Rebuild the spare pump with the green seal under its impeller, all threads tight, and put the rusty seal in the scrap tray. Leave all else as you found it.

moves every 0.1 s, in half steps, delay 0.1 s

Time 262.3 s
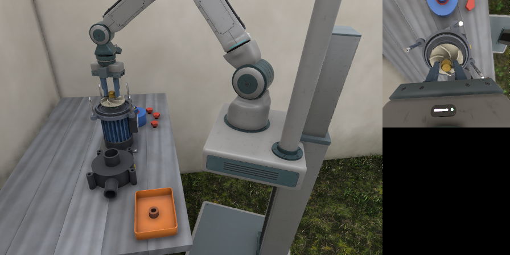C531 R424602477500600500600500506036e499497476

R500498500500372500500
R500498502498372500500
R500498500500370500500
R500500500500370500500e506518546
R502500500500370500500
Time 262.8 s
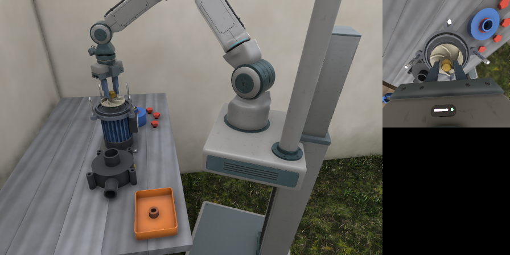C531 R424601476500600500537500593036e500501486

R500500500498372500500
R500498498500372500500e506526544
R500498498500370500500
R500498502500370502500
R500500502500370502500
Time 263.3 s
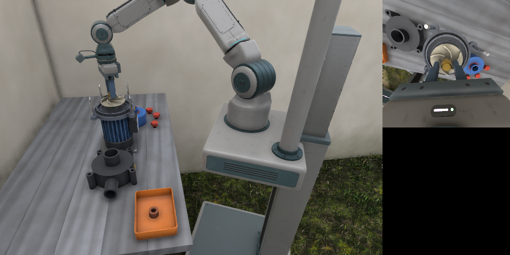C531 R424601476500600500432500573036e502507498

R500500500500372500500e502536543
R500500498500372500500
R498500500500372500500
R500498500500370502500e500538537
R500498500500370502500
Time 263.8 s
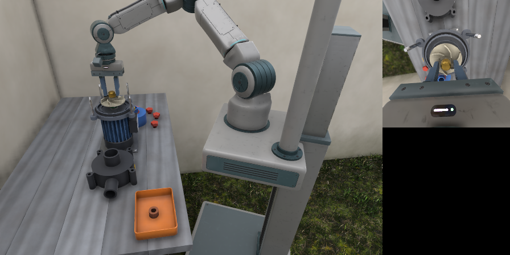C531 R424601476500600500404500471036e502516507

R500500502500370500500
R500498500500370500500e497542531
R500498498500372500500
R500500500500372502500
R500500500500390502500e497534521
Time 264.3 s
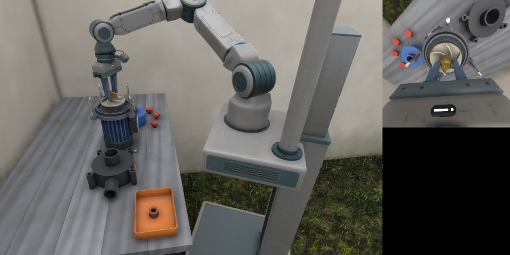C531 R424601476500600500485500401036e501526515

R500500500500434500500
R500500502500476500479
R500500500
hold
hold
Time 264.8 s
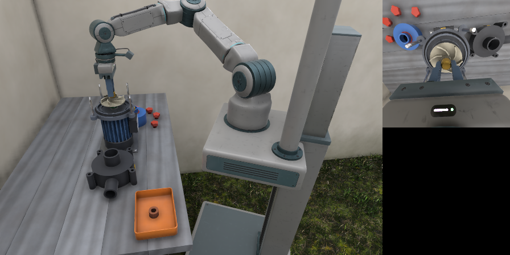C531 R423601476500600500514500401025e501529517

R500500500500520500500
R500500500500566500500
R500500500500608500500e501468479
R500500500500626498500
R500500500500628498500
R502500498500630498500e502460471
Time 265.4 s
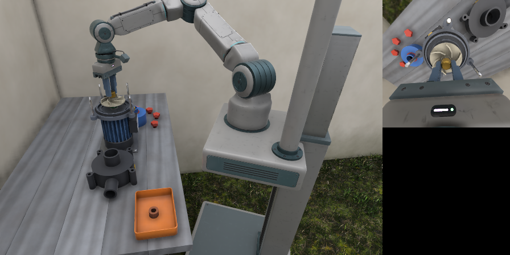C531 R424601477500600500445500417025e502521512

R500500498500630498500
R500500498500630498500
R500500498500628498500e500464465
R500500498500628498500
R500502498500630498500
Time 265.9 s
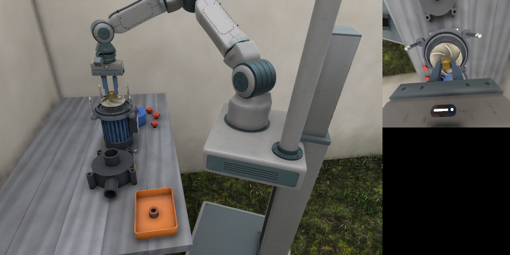C531 R424601477500600500401500514025e502512503

R498502498500630498500e497468460
R498502498500630498500
R498502498500630498500
R498502498500630498500e495476458
R498502498500628498500
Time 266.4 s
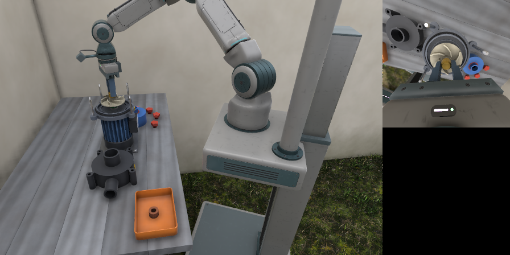C531 R424601477500600500470500596025e502504492

R498502498500628500500
R496502499500630500500e493482459
R496502501500630500500
R496504501500630500500
R498504500500630500500
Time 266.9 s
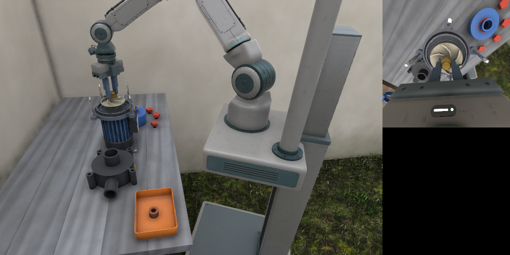C531 R424601476500600500573500568025e500499481

R498504502500630500500e492490465
R498504502500628498500
R498504502500628498500
R500504502502630498500
R500504502502630498500e492494465
